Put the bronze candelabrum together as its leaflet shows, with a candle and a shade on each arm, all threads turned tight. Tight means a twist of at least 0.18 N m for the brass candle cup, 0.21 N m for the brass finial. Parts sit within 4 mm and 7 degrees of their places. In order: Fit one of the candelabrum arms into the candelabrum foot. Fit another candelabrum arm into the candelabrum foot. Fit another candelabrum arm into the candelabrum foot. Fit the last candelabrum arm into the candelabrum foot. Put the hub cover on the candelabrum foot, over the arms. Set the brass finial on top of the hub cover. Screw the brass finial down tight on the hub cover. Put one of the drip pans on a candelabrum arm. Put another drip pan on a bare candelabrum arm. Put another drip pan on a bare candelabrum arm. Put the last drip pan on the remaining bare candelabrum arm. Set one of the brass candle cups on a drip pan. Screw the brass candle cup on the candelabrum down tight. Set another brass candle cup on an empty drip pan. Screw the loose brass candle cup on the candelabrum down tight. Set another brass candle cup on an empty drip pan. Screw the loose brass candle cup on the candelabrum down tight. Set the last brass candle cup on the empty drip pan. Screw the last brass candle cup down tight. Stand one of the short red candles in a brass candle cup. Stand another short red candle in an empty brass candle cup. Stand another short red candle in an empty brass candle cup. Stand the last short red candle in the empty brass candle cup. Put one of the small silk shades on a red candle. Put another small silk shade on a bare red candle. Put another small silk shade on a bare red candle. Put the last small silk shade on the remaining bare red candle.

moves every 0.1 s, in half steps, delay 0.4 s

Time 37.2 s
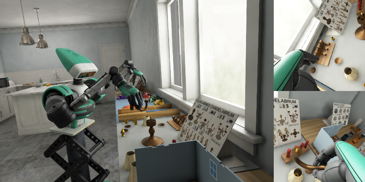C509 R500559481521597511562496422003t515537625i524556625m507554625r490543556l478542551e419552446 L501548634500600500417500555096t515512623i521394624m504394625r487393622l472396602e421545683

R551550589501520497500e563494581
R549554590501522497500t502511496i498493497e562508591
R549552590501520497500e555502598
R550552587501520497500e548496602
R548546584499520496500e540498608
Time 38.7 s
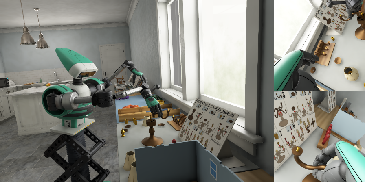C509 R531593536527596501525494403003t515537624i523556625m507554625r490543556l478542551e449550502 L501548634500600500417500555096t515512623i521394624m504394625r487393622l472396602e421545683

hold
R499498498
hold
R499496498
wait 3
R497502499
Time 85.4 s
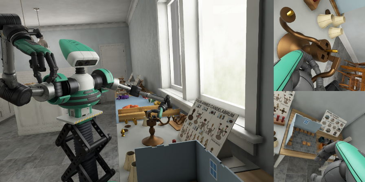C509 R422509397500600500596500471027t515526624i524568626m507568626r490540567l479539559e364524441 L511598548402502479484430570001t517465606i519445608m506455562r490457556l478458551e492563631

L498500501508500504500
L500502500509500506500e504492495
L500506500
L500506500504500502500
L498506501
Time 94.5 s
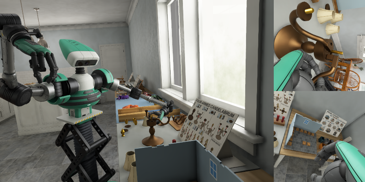C509 R422509397500600500596500471027t515526624i524568626m507568626r490540567l479539559e364524441 L512599549404481480498431572001t519466607i519445607m506455562r490457556l478458551e492567624

hold
hold
L498502501
L501506502
L501506502
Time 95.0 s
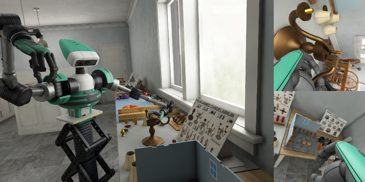C509 R422509397500600500596500471027t515526624i524568626m507568626r490540567l479539559e364524441 L512599549404481479498432573001t519466607i519445607m506455562r490457556l478458551e492567624

L500506500
L498506501t500492496
L498506501
L500504500
hold
hold
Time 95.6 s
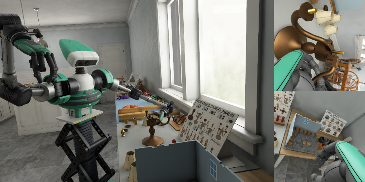C509 R422509397500600500596500471027t515526624i524568626m507568626r490540567l479539559e364524441 L512600549404481479498432573001t519466607i519445607m506455562r490457556l478458551e492568623

hold
L498494501
L498488501
L500484500
L500484500
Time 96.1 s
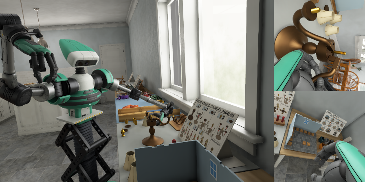C509 R422509397500600500596500471027t515526624i524568626m507568626r490540567l479539559e364524441 L512601549404481479498432573001t518466606i519445607m506455562r490457556l478458551e492568623

L500486500
L500488500
hold
L500496500
hold
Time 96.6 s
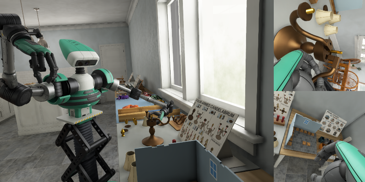C509 R422509397500600500596500471027t515526624i524568626m507568626r490540567l479539559e364524441 L512598549404481480498432573001t518466606i519445607m506455562r490457556l478458551e492567624

hold
L498500501503498498500
L498500501508498497500e502488511
L498500501508498497500
L500500500508498497500
L500504500508496497500
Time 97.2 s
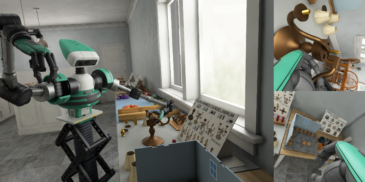C509 R422509397500600500596500471027t515526624i524568626m507568626r490540567l479539559e364524441 L512597549404481479498432573001t518466606i519445607m506455562r490457556l478458551e492567625

L500504500
L498504501
hold
hold
hold
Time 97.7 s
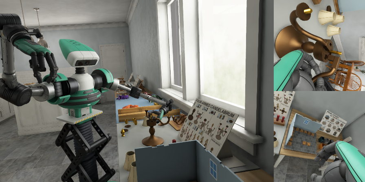C509 R422509397500600500596500471027t515526624i524568626m507568626r490540567l479539559e364524441 L512598549404485476494427568001t518466606i519445607m506455562r490457556l478458551e492565627

L499502498
L499504498
L500506500
L500504500
L498504501
L498504501
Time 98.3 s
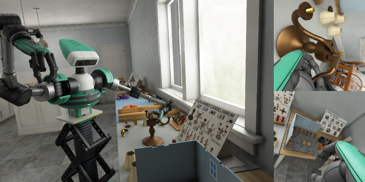C509 R422509397500600500596500471027t515526624i524568626m507568626r490540567l479539559e364524441 L512599549404485475494427568001t518466606i519445607m506455562r490457556l478458551e492565627

L500506500
L500506500
hold
hold
hold
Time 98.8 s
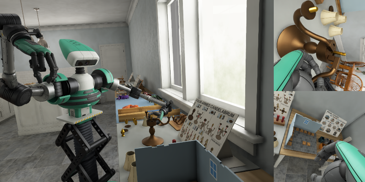C509 R422508397500600500596500471027t515526624i524568626m507568626r490540567l479539559e364524441 L512600549404485475494427568001t518466606i519445607m506455562r490457556l478458551e492566626

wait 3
L500494500
L500488500
L500484500
L500484500
L500486500
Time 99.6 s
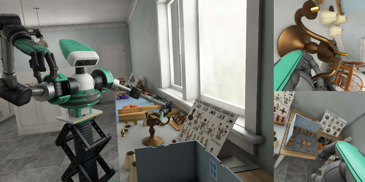C509 R422509397500600500596500471027t515526624i524568626m507568626r490540567l479539559e364524441 L512601549404485475494427568001t518466606i519445607m506455562r490457556l478458551e492566626

L500488500
hold
hold
L498498501
hold
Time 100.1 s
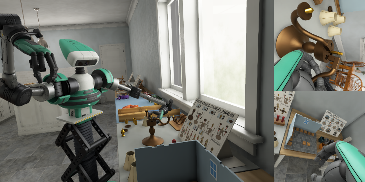C509 R422509397500600500596500471027t515526624i524568626m507568626r490540567l479539559e364524441 L512598549404485475494427568001t518466606i519445607m506455562r490457556l478458551e492565628

hold
L499502498504502499500
L498504497506506498500
L496504498506506498500
L496502498505506497500
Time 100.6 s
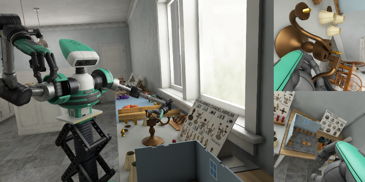C509 R422509397500600500596500471027t515526624i524568626m507568626r490540567l479539559e364524441 L512597549404485475494427568001t518466606i519445607m506455562r490457556l478458551e492565628

L497506499505504497500
L497508499
hold
hold
hold
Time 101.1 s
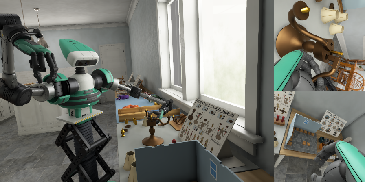C509 R422509397500600500596500471027t515526624i524568626m507568626r490540567l479539559e364524441 L511598548403487479496424565001t518466606i519445607m506455562r490457556l478458551e493564626

L499502498498500501500
L499506498
L500506500
L498506501
L498506501
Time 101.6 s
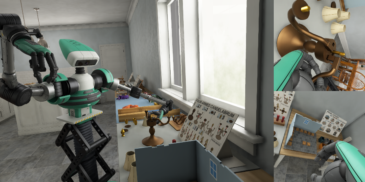C509 R422509397500600500596500471027t515526624i524568626m507568626r490540567l479539559e364524441 L511600548403488479496424565001t518466606i519445607m506455562r490457556l478458551e492565625

L500508500
hold
hold
hold
L499500498503500501500
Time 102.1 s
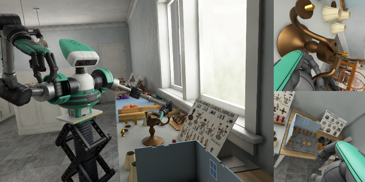C509 R422508397500600500596500471027t515526624i524568626m507568626r490540567l479539559e364524441 L511602548403487479496424565001t518466606i519445607m506455562r490457556l478458551e492566624

L499500498506500498500
L499504498
L500508500503500501500
L500512500
L500512500
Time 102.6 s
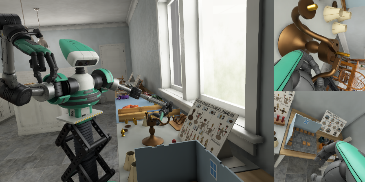C509 R422508397500600500596500471027t515526624i524568626m507568626r490540567l479539559e364524441 L511602548403488479496423564001t518466606i519445607m506455562r490457556l478458551e492566624

hold
hold
hold
Lt501496499i501506496
Lt499500500i500501500
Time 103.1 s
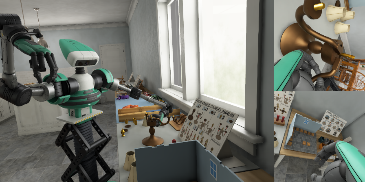C509 R422509397500600500596500471027t515526624i524568626m507568626r490540567l479539559e364524441 L511605548403487479496422563001t518466606i519445607m506455562r490457556l478458551e492566623

Lt500501500i500499500
Lt500502500i500499500
L497500499t501503501i500498500
Lt501504501i500497500
Lt500506501i499491500m500501504r500502503l500502502
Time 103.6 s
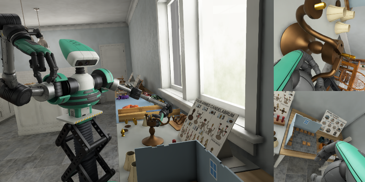C509 R422509397500600500596500471027t515526624i524568626m507568626r490540567l479539559e364524441 L511605548403487479496422563002t517466606i519444608m506455562r490457556l478458551e492566623

Lt500503500i499493500m500502507r500503504l501503503
Lt500500499m500502507r500502506l501502505
Lt500499499m500500506
L506500501m500500505l500500503
L517502503r500500502
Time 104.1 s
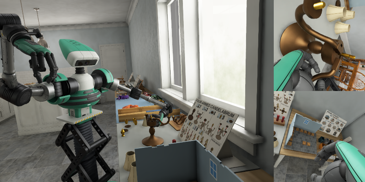C509 R422509397500600500596500471027t515526624i524568626m507568626r490540567l479539559e364524441 L510605548403487479496422563012t517473607i518436608m506456566r490459559l478460553e492566623

L525502505m500500502r500500502l500500502
L529502507r500500502
L530502506r500500502l500500502
L528504506
L521502503r500500501
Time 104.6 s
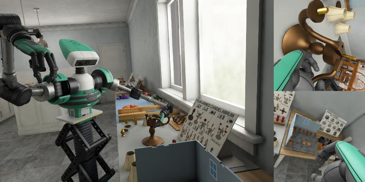C509 R422508397500600500596500471027t515526624i524568626m507568626r490540567l479539559e364524441 L513605549403487479496422563011t517472606i518435608m506457574r490460564l478461558e493566620

hold
hold
hold
hold
L500480500
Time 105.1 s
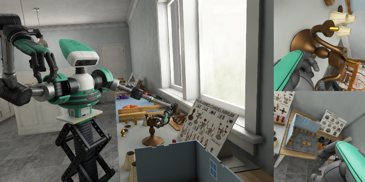C509 R422509397500600500596500471027t515526624i524568626m507568626r490540567l479539559e364524441 L519606550403487479496422563011t517472606i518435608m506457574r490460566l478461560e495565612

L500460500
L500434500e509476542
L500416500
L501400502
L500392500
L500388500
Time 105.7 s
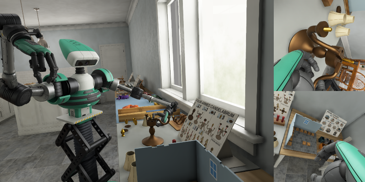C509 R422509397500600500596500471027t515526624i524568626m507568626r490540567l479539559e364524441 L519601550403488479496422562011t517472606i518435608m506457574r490460566l478461560e495563617

L500388500
L500388500e508462516
L500388500e509460511
L500388500
L500390500
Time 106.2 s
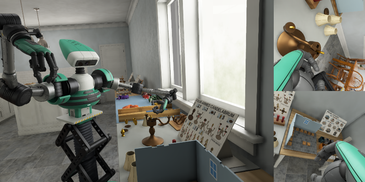C509 R422508397500600500596500471027t515526624i524568626m507568626r490540567l479539559e364524441 L519574550403488479496422562011t517472606i518435608m506457574r490460566l478461560e497555626

L502392499
L502396499
L500412500
L500430500
L500454500
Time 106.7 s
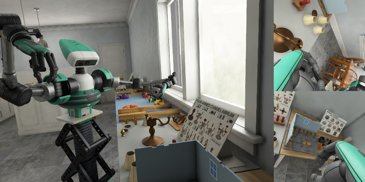C509 R422509397500600500596500471027t515526624i524568626m507568626r490540567l479539559e364524441 L519545550403488479496422562011t517472606i518435608m506457574r490460566l478461560e499545627

L500472500
L500488500
hold
hold
R500500500
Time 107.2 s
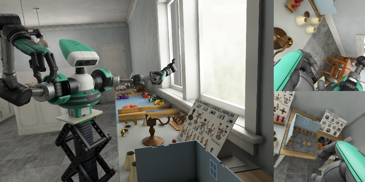C509 R422509397500600500596500471027t515526624i524568626m507568626r490540567l479539559e364524441 L519527550403488479496422562011t517472606i518435608m506457574r490460566l478461560e501540624

R500508500e506510498 L500508500e502510499
R502520499e512526497 L502520499e504532495
R503536498501500502500e517542493 L501536497e506556491
R503546498e519554492 L502546496501500502500e506570491
R504554499e513562491 L503554498e507574493
R502560499e509568492 L503560501e506576494
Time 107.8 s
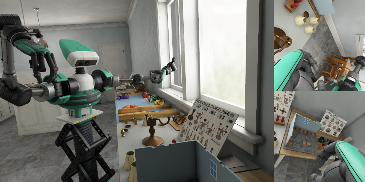C509 R422510397500600500596500471027t515526624i524568626m507568626r490540567l479539559e365527441 L519527550403488479496422562011t517472606i518435608m506457574r490460566l478461560e501543624

R500550500e509556492 L500550500e507566496
R498542501e506546494 L498540501e508558497
R498536501e503542493 L498536501e509556499
R500542500e500544493 L500542500e509560499
R500544500e497546492 L500544500e508562497
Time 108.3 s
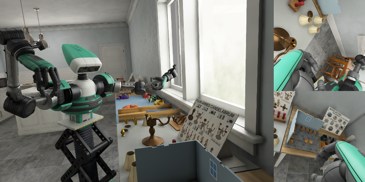C509 R423524396499600500596501471027t515526624i524568626m507568626r490540567l479539559e368542439 L520541549403487479497422562011t517472606i518435608m506457574r490460566l478461560e503561622

R500542500e498542494 L500542500e508558497
R498534501e500536493 L500534500e509552499
R498538501e500540493 L498536501e511556498
R498540501e498542494 L498540501e511560498
R498540501e496542493 L500540500e509560496
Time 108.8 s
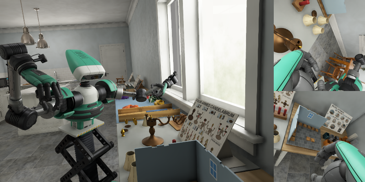C509 R423535396499600500596501471027t515526624i524568626m507568626r490540567l479539559e368554437 L520552549403487479497422562011t517472606i518435608m506457574r490460566l478461560e505576622

R498536501e497540495 L498536501e509558496
R497532502e498536494 L497532502e511556495
R495522503e509534492 L497522502e513552494
R495508503e508522495 L498508504e512536492
R497498502501500497500 L498498504497500499500
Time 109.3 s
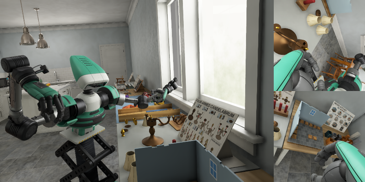C509 R423545396499600500596501471027t515526624i524568626m507568626r490540567l479539559e367565436 L520562549403487478496422562011t517472606i518435608m506457574r490460566l478461560e507591621

hold
hold
hold
hold
Lt500501502i500498503m500500501
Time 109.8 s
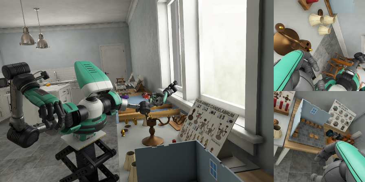C509 R423548397500600500596500471027t515526624i524568626m507568626r490540567l479539559e368569434 L520565550403488479496422563011t517472606i518435608m506457574r490460566l478461560e509599620

Lt501508510i499489512m499499513
Lt501522517i500474517m498483537
Lt499532514i503468512m499459546
Lt499528506i506474503m501448533
Lt498517500i506488499m502462514
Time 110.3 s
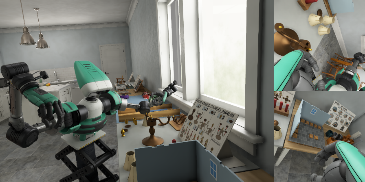C509 R422548397500600500596500471027t515526624i524568626m507568626r490540567l479539559e368569435 L519566550403487479496422563013t518473608i517433610m506457575r490460566l478461560e509599620

Lt498508499i504496499m501477501
Lt498504499m500487500
Lm500492499
Lt500498501i500502501m500500499
L509506503501504494500t500495501i500506501m500504500
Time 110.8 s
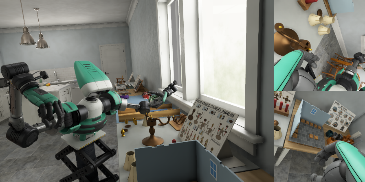C509 R422548397500600500596500471027t515526624i524568626m507568626r490540567l479539559e368569435 L519566550403488479496422563095t517510624i523395625m506404626r490460566l478461560e509599620

L522512512503510483500t500495501i500506501m500505500e511462502
L533518517503514476500t500494501i500503500m500506500e512426521
L539522522503514472500i500498499e508406531
L541524526502514470500i500496498m500505500e504402524
L542526527500514471500i500496498e502408513
